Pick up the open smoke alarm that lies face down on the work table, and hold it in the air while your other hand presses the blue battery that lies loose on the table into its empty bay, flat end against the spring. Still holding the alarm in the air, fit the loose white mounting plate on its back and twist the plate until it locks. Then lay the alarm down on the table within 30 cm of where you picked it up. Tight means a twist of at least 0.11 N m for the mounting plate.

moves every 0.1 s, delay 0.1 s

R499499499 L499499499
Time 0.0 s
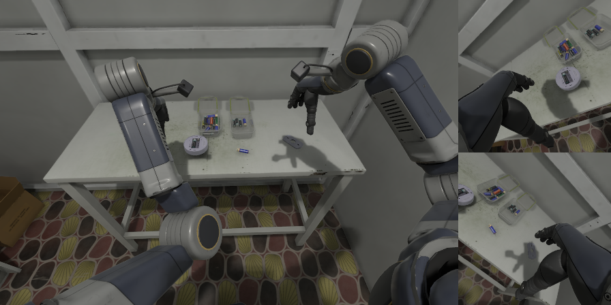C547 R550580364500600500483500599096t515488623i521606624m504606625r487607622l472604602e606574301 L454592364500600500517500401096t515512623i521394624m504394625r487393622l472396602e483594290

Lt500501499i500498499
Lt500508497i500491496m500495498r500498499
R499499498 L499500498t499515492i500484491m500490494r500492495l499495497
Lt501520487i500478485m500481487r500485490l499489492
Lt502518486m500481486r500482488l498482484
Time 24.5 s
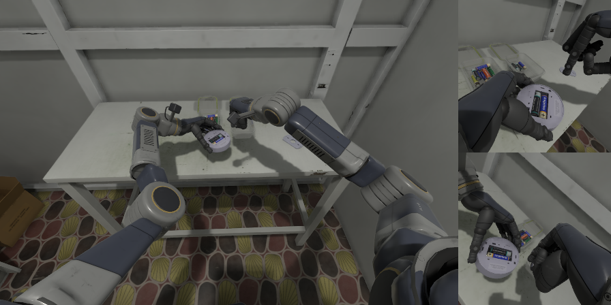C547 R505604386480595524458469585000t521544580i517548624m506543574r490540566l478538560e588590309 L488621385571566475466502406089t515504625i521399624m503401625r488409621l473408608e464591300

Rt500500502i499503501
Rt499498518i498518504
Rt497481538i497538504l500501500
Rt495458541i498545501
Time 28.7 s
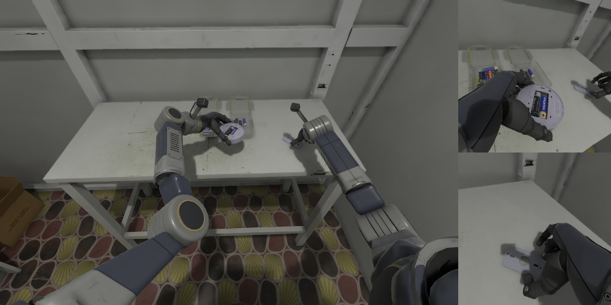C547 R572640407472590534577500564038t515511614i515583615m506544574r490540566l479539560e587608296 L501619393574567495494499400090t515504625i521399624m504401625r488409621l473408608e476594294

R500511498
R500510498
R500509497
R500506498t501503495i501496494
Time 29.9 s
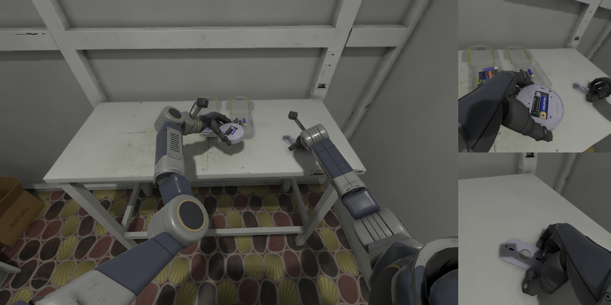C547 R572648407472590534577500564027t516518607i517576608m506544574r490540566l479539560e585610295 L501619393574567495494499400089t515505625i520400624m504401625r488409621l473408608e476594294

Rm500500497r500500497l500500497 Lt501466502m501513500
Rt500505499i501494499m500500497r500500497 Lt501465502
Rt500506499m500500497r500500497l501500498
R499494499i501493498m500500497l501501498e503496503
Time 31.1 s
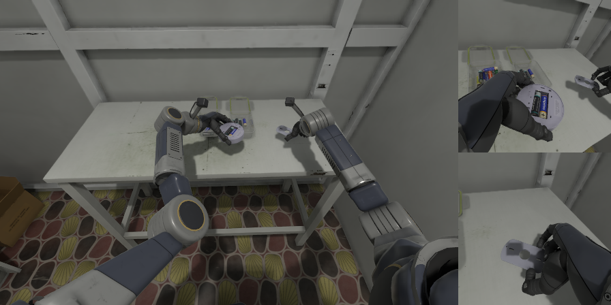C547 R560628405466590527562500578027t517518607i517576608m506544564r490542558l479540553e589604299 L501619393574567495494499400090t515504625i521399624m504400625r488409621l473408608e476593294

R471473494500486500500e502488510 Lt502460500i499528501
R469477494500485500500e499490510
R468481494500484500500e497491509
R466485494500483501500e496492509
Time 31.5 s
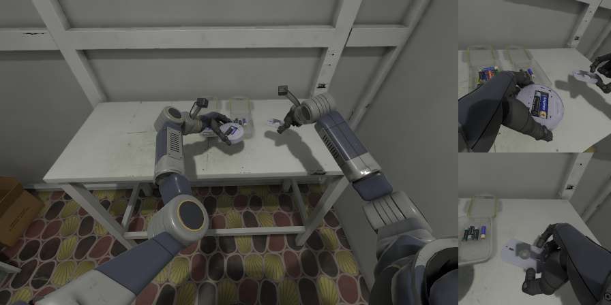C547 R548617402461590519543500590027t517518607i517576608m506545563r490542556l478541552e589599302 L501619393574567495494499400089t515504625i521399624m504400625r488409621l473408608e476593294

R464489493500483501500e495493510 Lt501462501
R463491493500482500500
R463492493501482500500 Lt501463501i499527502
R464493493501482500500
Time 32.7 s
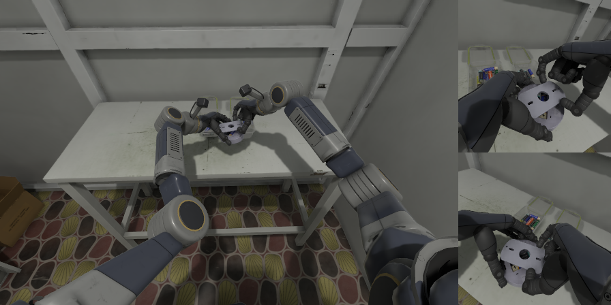C547 R507613395458590489474500597027t517518607i517576608m506545563r490542556l478541552e578593313 L501619393574567495494499400090t515504625i521399624m504401625r488409621l473408608e476594294

L500498498
hold
hold
R499500498
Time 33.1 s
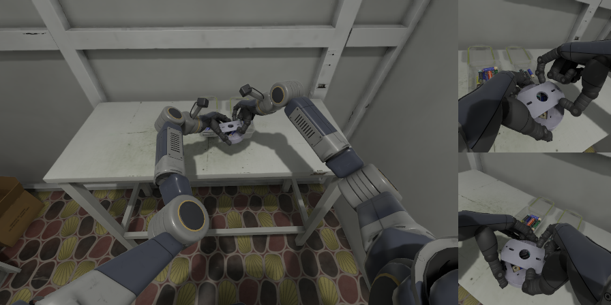C547 R507613395457590489475500597027t517518607i517576608m506545563r490542556l478541552e578593313 L501619393574567495494499400090t515504625i521399624m504401625r488409621l473408608e476594294

hold
hold
R499499499
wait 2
R500504498500499500500
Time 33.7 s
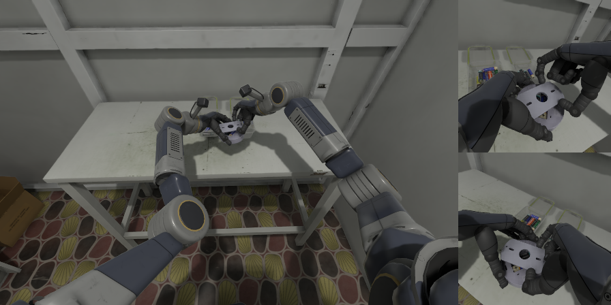C547 R507614395457590489475500597027t517518607i517576608m506545563r490542556l478541552e578593313 L501619393574567495494499400090t515504625i521399624m504401625r488409621l473408608e476594294

R501508498500497501500
R501509499
R500506499
R499504499501499500500
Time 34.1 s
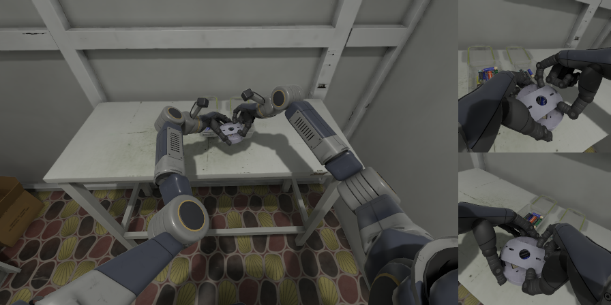C547 R507617395457589488472500596027t517518607i517576608m506545563r490542556l478541552e577595312 L501619393574567495494499400090t515504625i521399624m504401625r488409621l473408608e476594294

R499504498500500500500
R500502497500507500500
R500501495500515499500
R500500494500518499500
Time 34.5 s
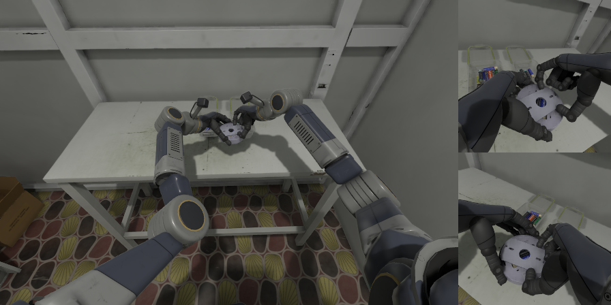C547 R508619394456590492482500598027t517518607i517576608m506545563r490542556l478541552e578597310 L501620393574567495494499400090t514504625i520399624m504400625r488409621l473408608e476594294

R499500494500518500500e502505496 Lt503462501i500527502m500515500
R499500495500518500500
R498500495500518500500
R498500495500518500500
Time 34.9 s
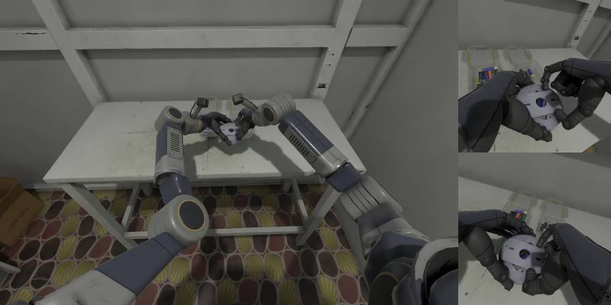C547 R508618393456589505510499600027t517518607i517576608m506545563r490542556l478541552e578600309 L501619393574567495494499400090t514504625i521399624m503400625r488409621l473408608e476593294

R498500495500518500500
R498499495500518499500
R498499495500518499500 Lt505462501
R497500495500518500500e488499505
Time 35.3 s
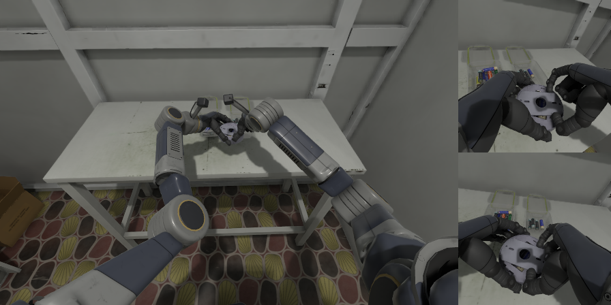C547 R507618392459590516536499593027t516518607i517576608m506545563r490542556l478541552e574602309 L501619393574567495494499400089t514504625i521399624m504400625r488409621l473408608e476593294

R497500496501516500500
R498497497501507500500
R499495499500498500500
R500495500500496500500 Lt506462501
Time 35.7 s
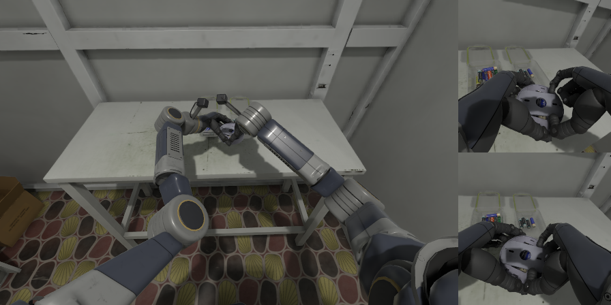C547 R507618392461590522546499589027t515519607i517577608m506545563r490542556l478541552e572602310 L501619393574567494493499400090t515504625i521400625m504401625r488409621l473408608e476593294

R500497499500498500500
hold
hold
R499497498t501506498i500490497l500500499
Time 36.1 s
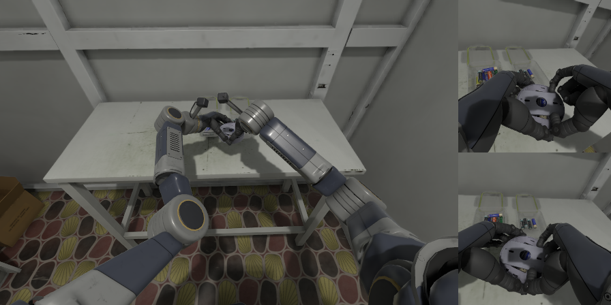C547 R507618392461590521545499589027t515519607i517577608m506545563r490542556l478541552e572601310 L501619393574567495493499400089t517505625i521400625m504401625r488409621l473408608e476593294

R499496498t500502499i500497499l500500499
R500494498t500499500i500501500l500500501 Lt501462501m500513499
R501492498t499498501i500502500l500500501
R505488499t500497501i500503501
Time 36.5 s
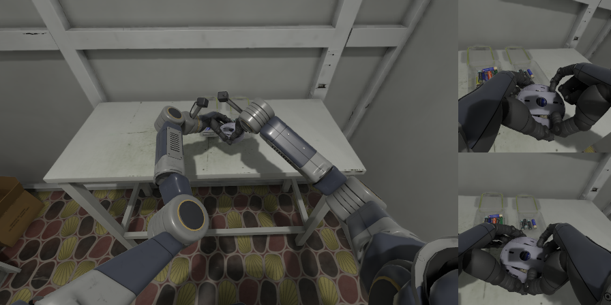C547 R507616392461590521545499589028t515519607i517578608m506545563r490542556l478541552e572601311 L501619393574567495494499400089t517504625i521400624m503401625r488409621l473408608e476593294

R511486500t500497502i499502501m500499505r500498503l500500502 L499499498500499500500
R523485501t501497501i499500500m500498507r500498506l501497503 Lt500464501i499526502
R534487502m500499509r500498506l501499503e520496494 L496499498500499500500
R540488503m500500506r500500503l501498504e522495493 L479502498500493500500
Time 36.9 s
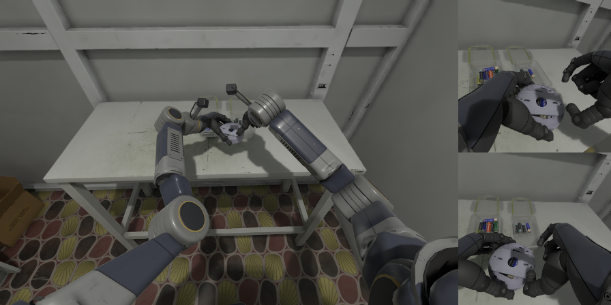C547 R517610393461590521545499589031t515515608i516579609m506543569r490540561l478539554e578599309 L500619393574567496495499400089t516504625i520399624m503401625r488409621l473408608e477594294

R541488503m500501504r500500502l501499503e520497492 L460506498500487500500
R540488503m500500503r500500502l501499503e518497491 L450508497500484500500e499513492
R537489503m500500502e516496492 L449508496500484500500
R523493501r500500502 L455509496500485500500
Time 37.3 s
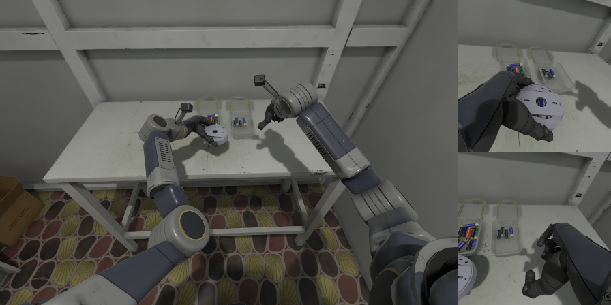C547 R535605394461590521545499589031t515515608i516579609m506543574r490540564l479538558e587598305 L481623393573567512517499401089t516504625i520399624m503401625r488409621l473408608e476600290

Rr500500502l500500501 L461513497500487500500
R499499499r500500502 L471519498500491500500t500465501m501514500
L480523499500494500500
Rl500501501 L488523499500496500500
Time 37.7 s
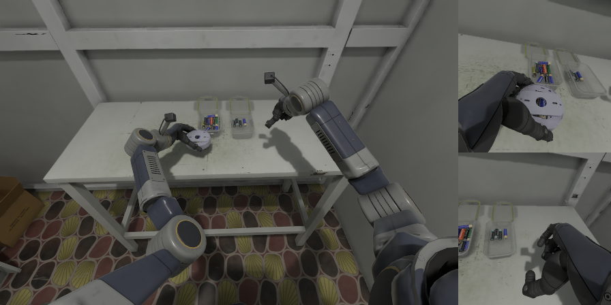C547 R537605395461590521545499589031t515515608i516579609m506543574r490540566l479538559e587598305 L468631393570567523532499405090t515504625i520399624m503401625r488409621l473408608e474605287

L493520498
L497514498500499500500
L498509499
L499504499
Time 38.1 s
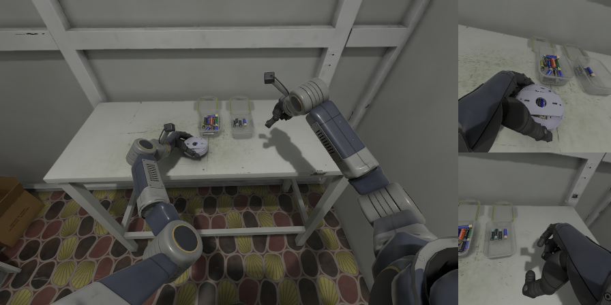C547 R537605395461590521545499589031t515515608i516579609m506543574r490540566l479539560e587598305 L466638393570568524534499406090t515504625i520400624m503401625r488409621l473408608e472607286

hold
L500499498
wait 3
Lt500483502i500512502m501507500
Lt499500500i500501500m500501500
Lt500501500i500498500m500498500r500498500l500498500
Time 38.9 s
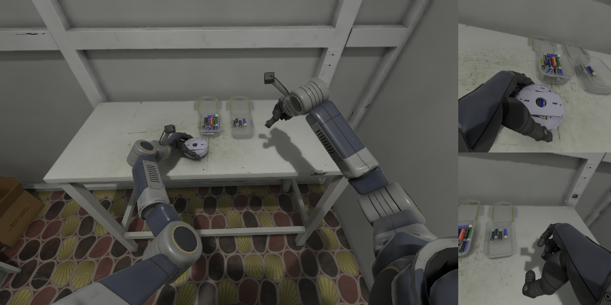C547 R537605395461590521545499589031t515515608i516579609m506543574r490540566l479539560e587598305 L466639393570568524534499406091t515506625i521399624m504401625r488409621l473408608e472607286

Lt500502500i500497500m500497500r500497500l500497499
Lt501502499i500497500m500496500r500495500l500497499
Lt501506497i500492497m500491498r500488500l500492496
Lt500517491i500488494m500487495r500478495l500483491
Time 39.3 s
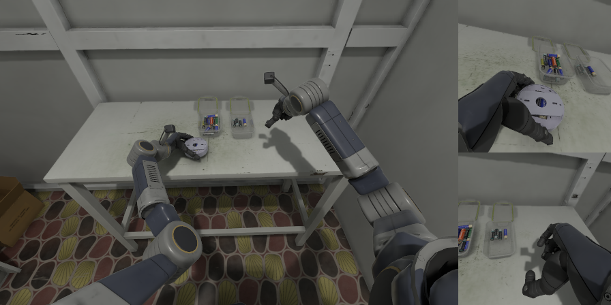C547 R537605395461590521545499589031t515515608i516579609m506543574r490540566l479539560e587598305 L466639393570568524534499406096t515509624i521394624m503396625r487403622l473406607e472607286

Lt500513494i500490495r500482496
Lt500507496i500495497r500488495
Lt502500499r500496498
L499494499t500499500l499496497
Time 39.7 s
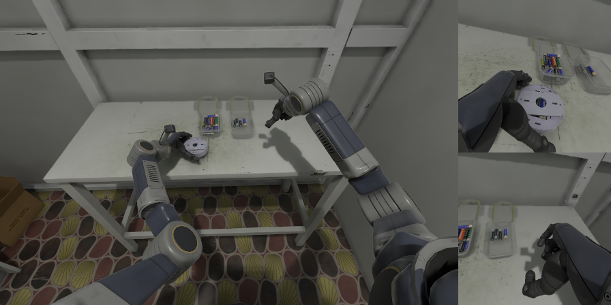C547 R537605395461590521545499589031t515515608i516579609m506543574r490540566l479539560e587598305 L466639393570568524534499406096t516521618i521385619m503385620r487385617l473392599e472607286

L497484498t499501500
L495475497t501501500l499496497
L494472497t499500500e504491506
L492469496t500499500
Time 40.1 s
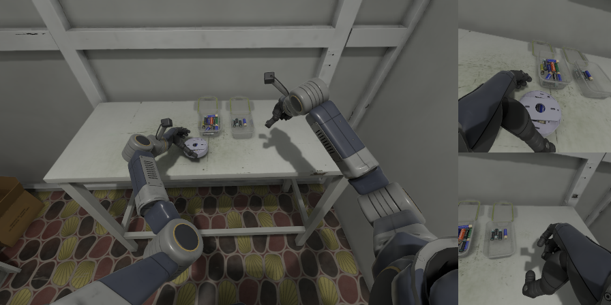C547 R537605395461590521545499589031t515515608i516579609m506543574r490540566l479539560e587598305 L464629393570568524534499406096t516521618i521385619m503385620r487384616l472389597e474605288

L488467495
L485465494
L484464493
L487471495
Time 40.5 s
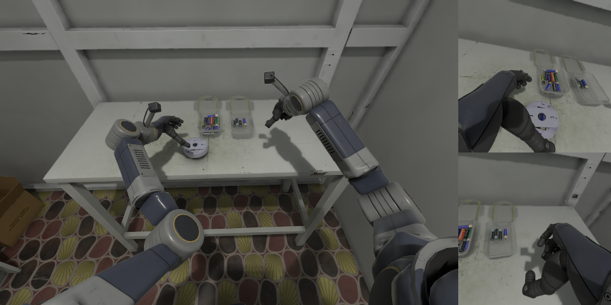C547 R537605395461590521545499589031t515515608i516579609m506543574r490540566l479539560e587598305 L459614391570568524534499406096t515520618i521385619m503385620r487384616l472388597e473600291

L493486497
hold
hold
hold
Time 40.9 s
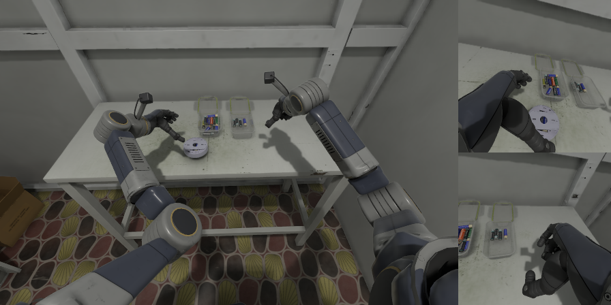C547 R537605395461590521545499589031t515515608i516579609m506543574r490540566l479539560e587598305 L457611390570568524534499406096t515520618i521385619m503385620r487384616l472388597e472599292

hold
hold
hold
hold
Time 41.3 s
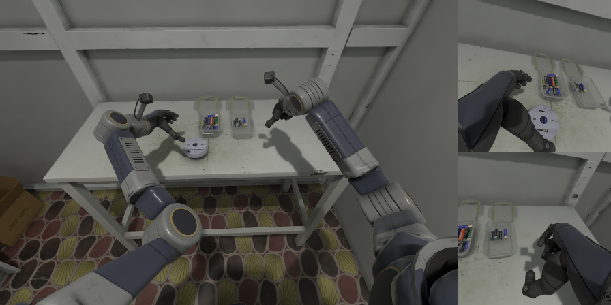C547 R537605395461590521545499589031t515515608i516579609m506543574r490540566l479539560e587598305 L457611390570568524534499406096t515520618i521385619m503385620r487384616l472388597e472599292

hold
hold
hold
hold
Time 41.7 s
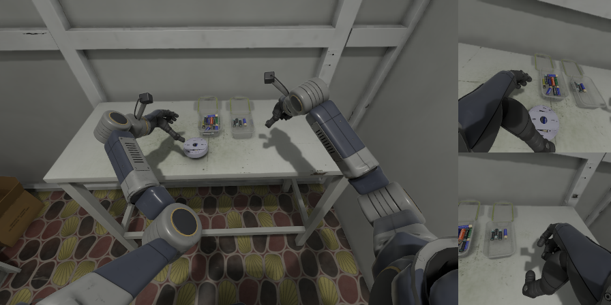C547 R537605395461590521545499589031t515515608i516579609m506543574r490540566l479539560e587598305 L457611390570568524534499406096t515520618i521385619m503385620r487384616l472388597e472599292

done
